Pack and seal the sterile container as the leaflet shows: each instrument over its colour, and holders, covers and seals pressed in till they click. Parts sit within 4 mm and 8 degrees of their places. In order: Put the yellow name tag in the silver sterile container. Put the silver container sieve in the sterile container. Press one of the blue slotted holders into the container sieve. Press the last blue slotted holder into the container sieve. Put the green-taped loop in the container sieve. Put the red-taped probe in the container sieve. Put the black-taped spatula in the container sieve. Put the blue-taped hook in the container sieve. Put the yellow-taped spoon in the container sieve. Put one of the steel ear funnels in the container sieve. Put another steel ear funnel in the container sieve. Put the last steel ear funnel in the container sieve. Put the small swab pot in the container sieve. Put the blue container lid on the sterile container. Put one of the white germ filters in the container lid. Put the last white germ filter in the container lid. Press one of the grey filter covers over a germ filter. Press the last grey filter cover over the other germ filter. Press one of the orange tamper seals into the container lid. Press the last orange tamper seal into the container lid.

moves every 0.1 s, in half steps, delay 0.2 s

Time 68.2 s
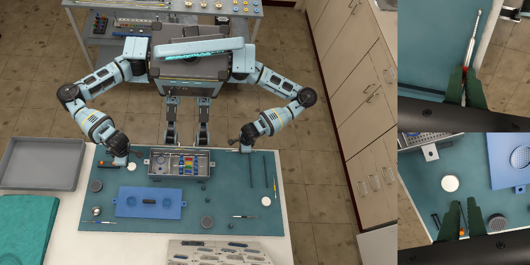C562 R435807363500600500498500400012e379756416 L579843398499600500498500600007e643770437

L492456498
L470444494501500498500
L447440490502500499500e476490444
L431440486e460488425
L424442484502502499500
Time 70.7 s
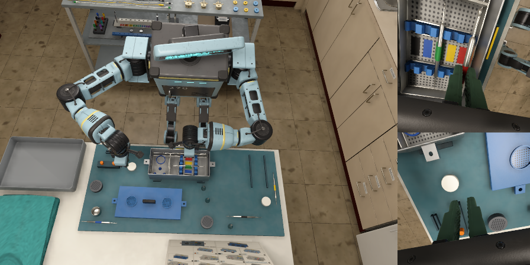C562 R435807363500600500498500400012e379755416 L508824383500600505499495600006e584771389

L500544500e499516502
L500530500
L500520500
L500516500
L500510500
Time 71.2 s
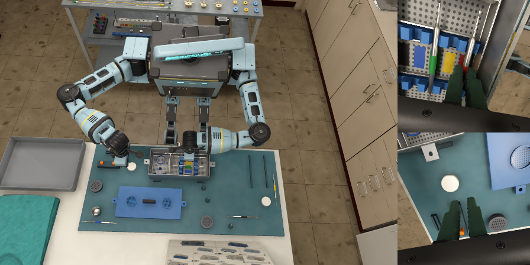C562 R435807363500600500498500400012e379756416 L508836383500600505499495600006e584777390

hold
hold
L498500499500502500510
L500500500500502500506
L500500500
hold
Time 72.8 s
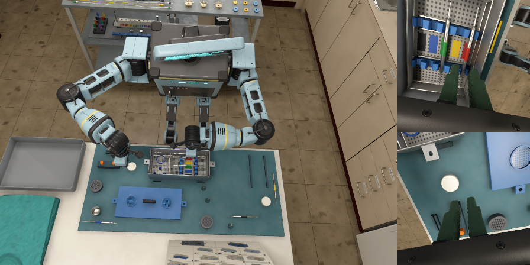C562 R435807363500600500498500400012e379756416 L512820381500600505500495600020e587770389

L583500435
L583500435498502499500
L585504436
L585510438498500501500
L585516436496500501500
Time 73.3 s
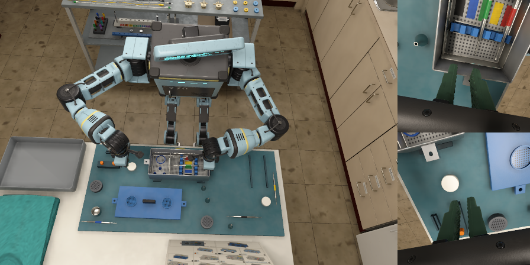C562 R435807363500600500498500400012e379756416 L531820367500600504501496600020e603767395

L583520437e530496518
L581522435
L583522435498500499500
L582524439496502499500
L583522437
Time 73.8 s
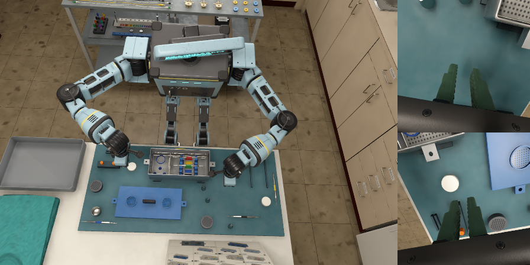C562 R435807363500600500498500400012e379755416 L554823350499600502501498600020e612767400

L575520441
L560518452498500499500
L539512469
L518504486
hold
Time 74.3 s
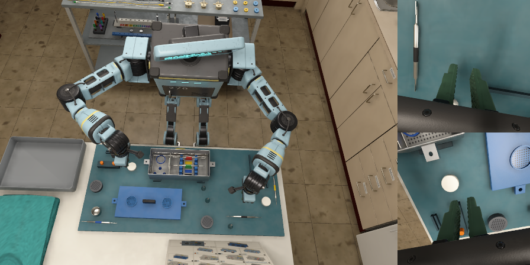C562 R435807363500600500498500400012e379756416 L576829334500600501502499600020e612769400

L498498499498500499500
L498500499
B505500500
B517498500
B532497500
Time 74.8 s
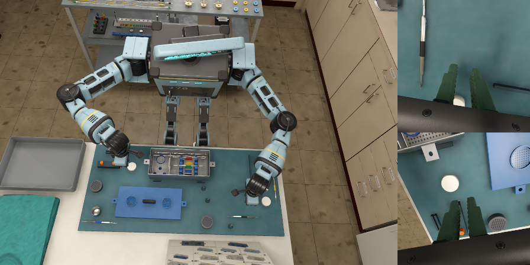C562 R435807363500600500498500400012e379756416 L580830331500600500502500600020e612769400

B543496500
B544496500
B535496500
B518498499
hold
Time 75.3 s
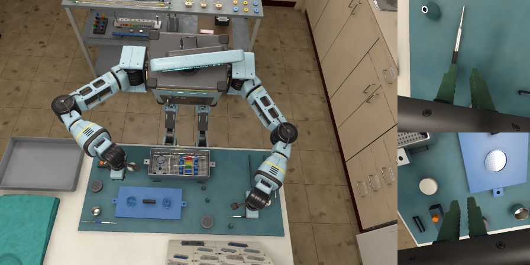C562 R433807346500600500498500400012e377756399 L578831314500600500502500600020e610770384

hold
hold
hold
hold
hold
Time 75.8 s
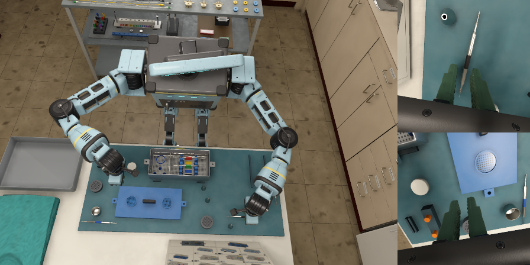C562 R432807343500600500498500400012e376756395 L577830310500600500503500600020e610769379

hold
L500524506500498500500
L501550511
L503558513500498500500
L502548509
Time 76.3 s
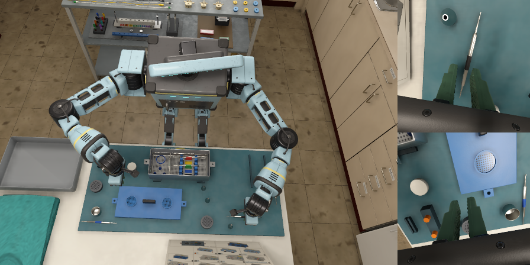C562 R432807343500600500498500400012e376755395 L577831310500600500502500600020e610770379

L500530506500498500500
hold
hold
L500500500500500500480
hold
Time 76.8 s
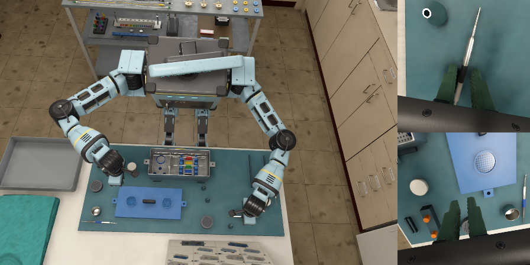C562 R432807342500600500498500400012e376756395 L577842312500600500500500600020e610775381

hold
hold
L500496500
L500476500
L498454501
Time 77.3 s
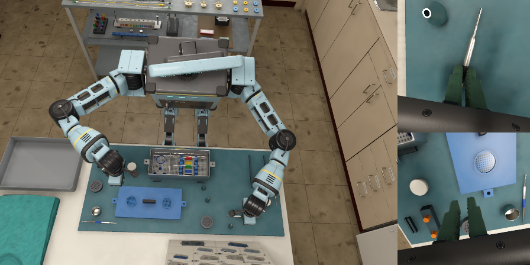C562 R432807342500600500498500400012e376756395 L577842312500600500500500600006e610775381

L482442512498500499500
L464442526
L446454541e510478503
L431466550e502484499
L423474556500500500500e497492497
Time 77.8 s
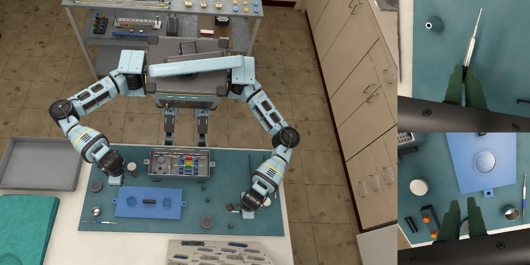C562 R432807342500600500498500400012e376756395 L573831315500600499500501600006e613771381

L418472559e491494494
L418472559499500502500e485492488
L420474560
L418478559500500500500
L418484559
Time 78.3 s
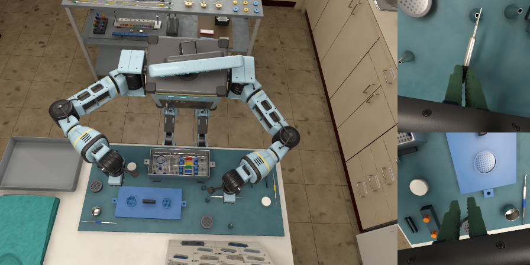C562 R432807342500600500498500400012e376756395 L550822331500600497500503600006e611768380

L416492561500500500500
L416496561
L418500559498500499500
L416500561e443502475
L419500557e440498476
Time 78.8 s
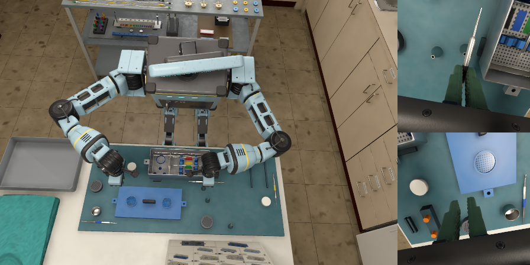C562 R432807342500600500498500400012e376756395 L528819347500600496500504600006e601769374

L427502551499500502500
L449510538
L471518523
L487512509
hold
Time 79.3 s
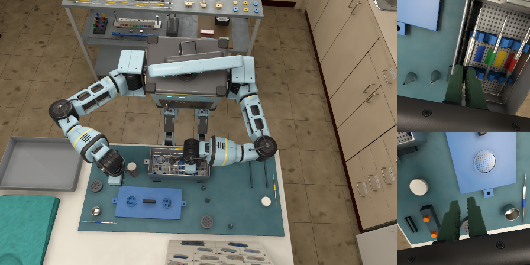C562 R432807342500600500498500400012e376756395 L509820360500600495500505600006e586770369

hold
L500500500
L500504500
L499520502
L499538502
L499552502
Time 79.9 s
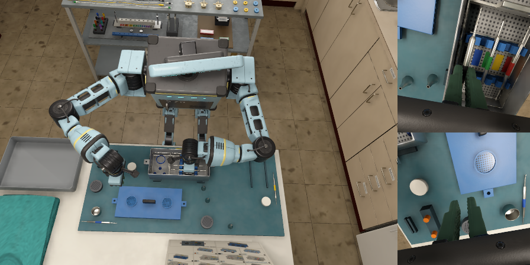C562 R432807342500600500498500400012e376756395 L508822360500600495500505600006e585771368

L500554500
L500544500
L500530500
L498522499
L500518500
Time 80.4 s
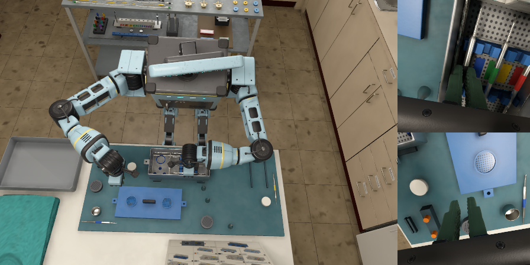C562 R432807342500600500498500400012e376756395 L508834361500600495500505600006e585778370

L500510500
hold
hold
L500504500500500500510
L500504500500500500506
hold
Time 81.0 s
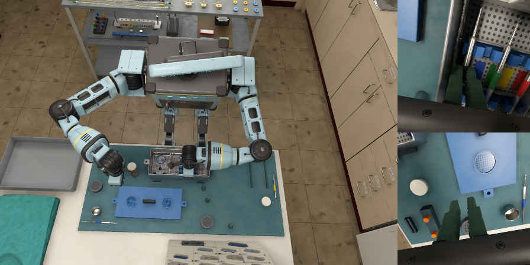C562 R432807342500600500498500400012e376756395 L508838361500600495500505600006e584780370

hold
R492506490500500500508 L502486501
R480516472 L502462501
R467528454 L501442498
R456536439 L500436500
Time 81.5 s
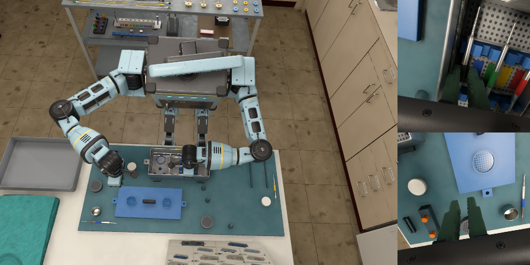C562 R432807342500600500498500400012e376756395 L508837361500600495500505600012e584780370

R450540431 L506440500500498500500e504462493
R450540429 L517450498500492500500
R450542431 L536468495500482500508
R450542429 L562486492502472501500
R450542429e537512468 L582498488502468501500
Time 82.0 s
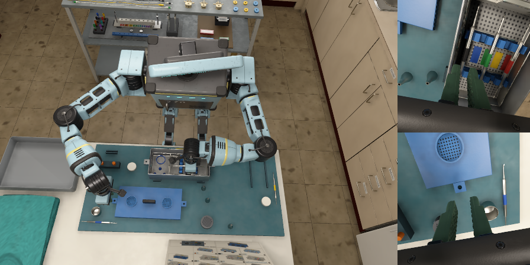C562 R420817326500600500498500400020e380760391 L510822361500600495497505600012e586771369

R449540428 L592502487502464501500
R455534436 L594502488502464501500
R464530449 L594502488502464501500
R478518465 L592504487502464501500
R490508485 L594508488502462501500
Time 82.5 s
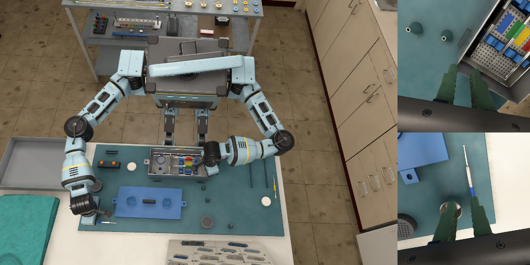C562 R406828307500600500498500400020e391765382 L531820358500600496468504595020e606771377

R499502496 L594510488500462500500e568492555
L592512489500464500500e562490556
L592512487502462501500e557494558
L593512485502462501500e551496559
R500500500 L592512487502464501500e545494557
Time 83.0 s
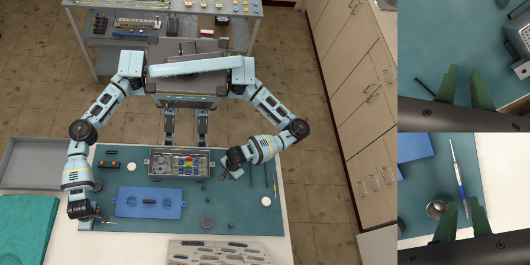C562 R403830303500600500498500400020e396766379 L560822355501600497434503575020e625769391

L592514487502464501500e540490554
L593512485500462500500
L595512486500462500500
L594512488502464501500
L592514487502464501500
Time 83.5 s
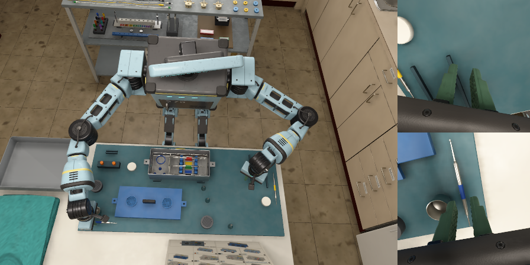C562 R403830303500600500498500400020e396766379 L585826351501600498412502548020e637768406

L593514485500464500500
L593512485500462500500
L586510488500466500500
L573510490500472500500
L552508493500480500500
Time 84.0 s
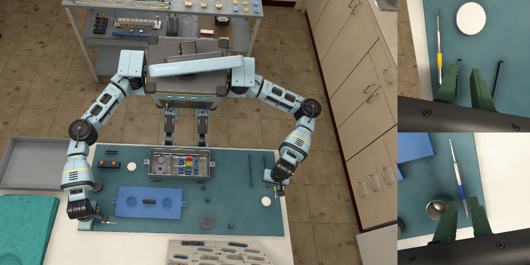C562 R403830303500600500498500400020e396766379 L609829348500600500402500518020e642766417

L524504496500490500500
L504500499
hold
hold
R512506501
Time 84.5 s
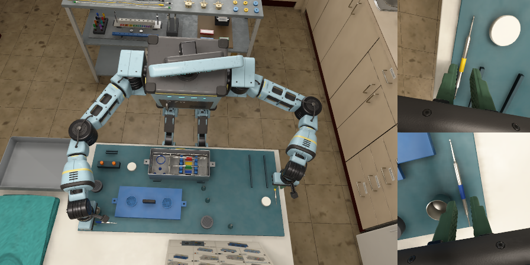C562 R403830303500600500498500400020e396766379 L620830347500600500400500503020e643766419

R522514504500502500500
R518530503
R506544502
R500550500500502500500
R498546499
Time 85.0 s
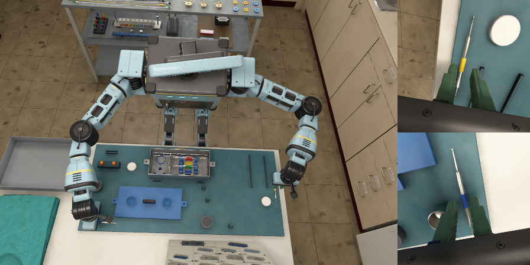C562 R407835303500600500497500400020e396768379 L620830347500600500400500503020e643766419

R500526500
hold
R500500500
R499500502500500500480
hold
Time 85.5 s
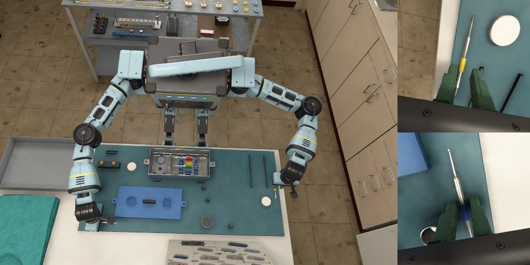C562 R407842303500600500496500400020e398772379 L620830347500600500400500503020e643766419

hold
hold
R500496500
R501476498
R502452501e487470503
R516440510
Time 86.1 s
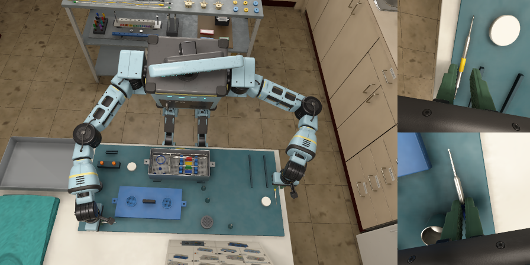C562 R406842304500600500496500400006e398772379 L620830347500600500400500503020e643766419

R533442523
R557458536
R573472546
R583480553
R589478556e490486506
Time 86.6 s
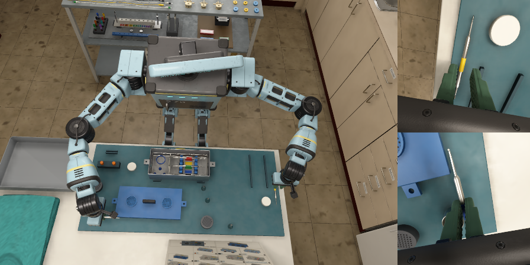C562 R414829308500600499496499400006e392765382 L620830347500600500400500503020e643766419

R587480556
R589480556
R589480555502498499500
R589480555
R589482556e521490485
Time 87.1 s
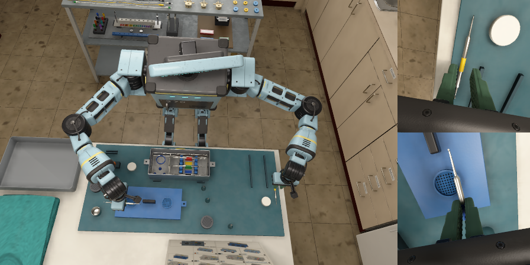C562 R434824321499600499496499400006e389763383 L620830347500600500400500503020e643766419

R589486556e528490480
R590490557e535496478
R589498556e539502477
R589500556e546502475
R589500556
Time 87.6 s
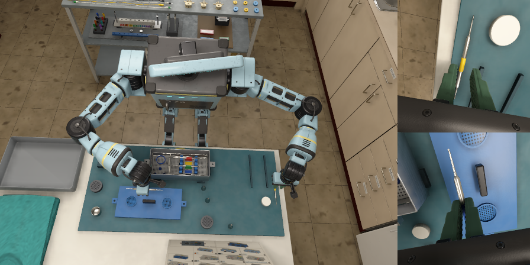C562 R461819338500600500497500400006e396761379 L620830347500600500400500503020e643766419

R590500557
R590500557501498498500
R589500556
R589500556e572500480
R585500554e575498483
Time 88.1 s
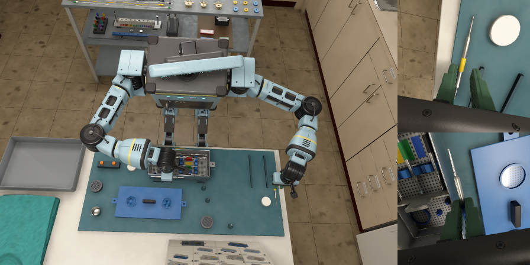C562 R486819353500600500498500400006e411762372 L620830347500600500400500503020e643766419

R578500550e574500486
R557510536
R532516521
R514512510
hold
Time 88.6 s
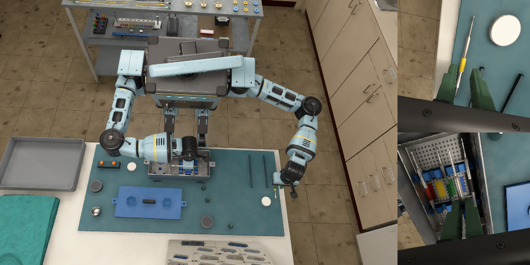C562 R507820366499600500498500400006e430763367 L620830347500600500400500503020e643766419

hold
R501520498
R501540498
R501554498
R501554498
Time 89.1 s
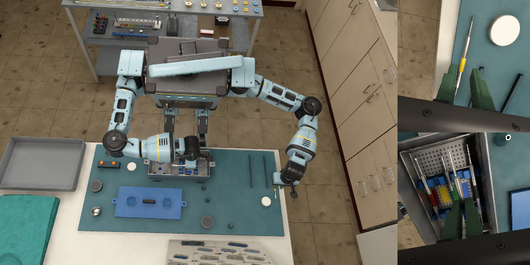C562 R509822367500600500498500400006e432765367 L620830347500600500400500503020e643766419

R500544500
R500530500
R500522500
R500516500
R500508500
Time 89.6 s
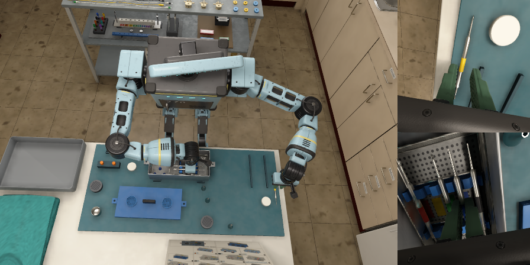C562 R509835367500600500498500400006e432772368 L620830347500600500400500503020e643766419

hold
hold
R500500500500500500510
R500500500500500500506
hold
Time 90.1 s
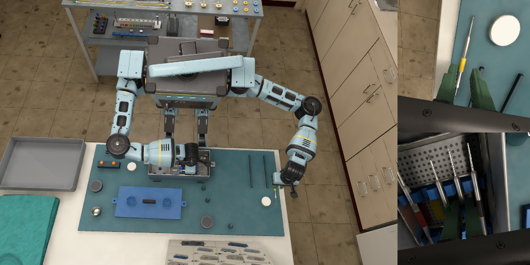C562 R509837367500600500498500400006e432773368 L620830347500600500400500503020e643766419

hold
R500496500
R500478500
R500456500
R500442500e497462495
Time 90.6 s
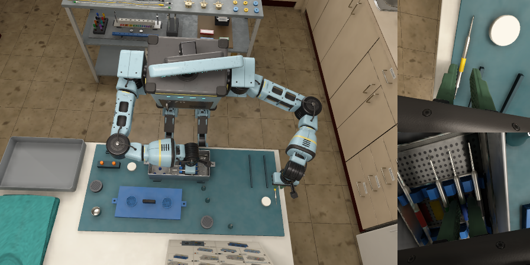C562 R509837367500600500498500400012e432773368 L620830347500600500400500503020e643766419

R498438501
R490442499
R478454498
R451470497
R428484498
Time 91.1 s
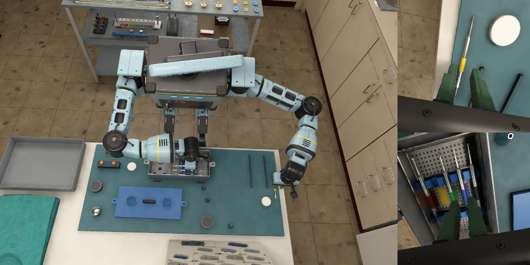C562 R508823367500600500498500400012e431765367 L620830347500600500400500503020e643766419

R408488496
R400488496e404486526
R400488496e402484534
R400488496e404488541
R396488495e406490550 Le501494498
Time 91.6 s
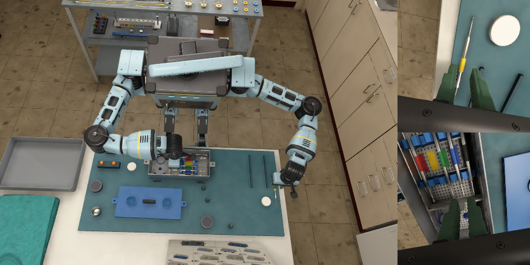C562 R488817366500600500498500400012e411762372 L620830347500600500400500503020e643766419

R398490496
R398488496499500502500
R397488498
R398486496
R398488496
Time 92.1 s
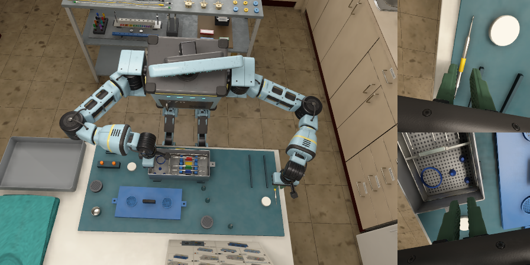C562 R460814366500600500498500400012e386759386 L620830347500600500400500503020e643765419

R398488496e438488579
R400488496e449488575
R400488496e452492578
R400490496
R396486495499500502500
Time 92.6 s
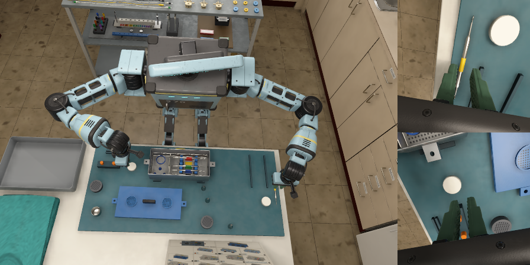C562 R435811365500600500498500400012e368757407 L620830347500600500400500503020e643765419

R400488496
R416490496
R436494498
R466496497
R488498499
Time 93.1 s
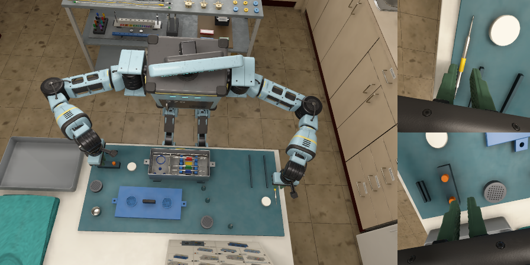C562 R406807364501600500498500400012e359757426 L620830347500600500400500503020e643765419

hold
hold
L501526504
L502550509
L502558509500498500500
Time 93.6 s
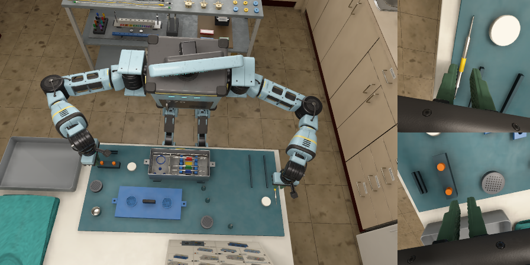C562 R401807364500600500498500400012e359757428 L620831347500600500400500503020e643765419

L500548506
L499530504
L499510502
hold
L500500500500500500480
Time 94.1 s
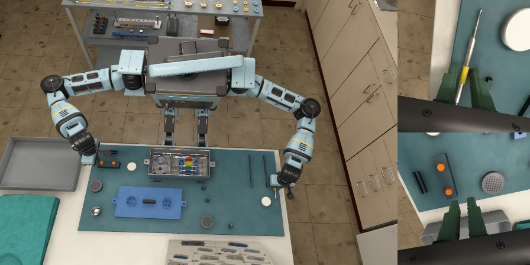C562 R401807364500600500498500400012e359757428 L620842349500600500400500502020e643768419

hold
hold
hold
L500496500
L498478501500504500500
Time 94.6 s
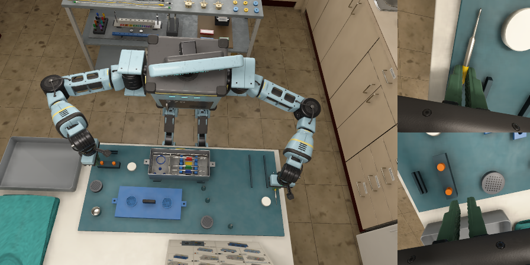C562 R401807364500600500498500400012e359757428 L620842349500600500400500502006e643768419

L491456502500510500500
L469452508500518500500
L446460517500526500500
L424470521500532500500
L413476525502534501500
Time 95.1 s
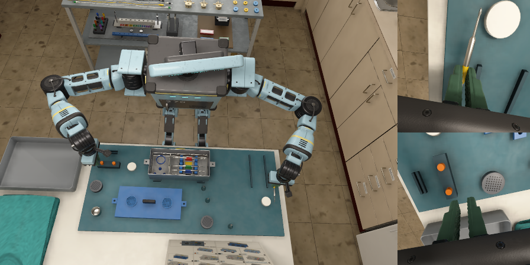C562 R401807364500600500498500400012e359757428 L615834350500600499401500512006e643766420

L408476525502536501500
L407476525500536500500e489498470
L408478527500536500500
L408478525502534501500
L408478525501534502500
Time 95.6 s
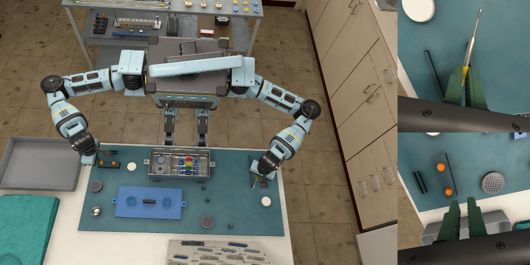C562 R401807364500600500498500400012e359757428 L591827356501600499410501544006e641766415

L408478525499536502500
L408478525500536500500
L408478525500536500500
L407482525500536500500e451502435
L407488525500536500500e443500433
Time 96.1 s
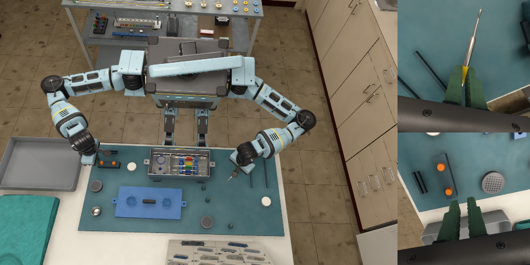C562 R401807364500600500498500400012e359757428 L566821363500600500429500571006e634768403

L408494527500536500500
L406498527502534501500
L407500525500534500500
L407500525500536500500
L408500525500536500500
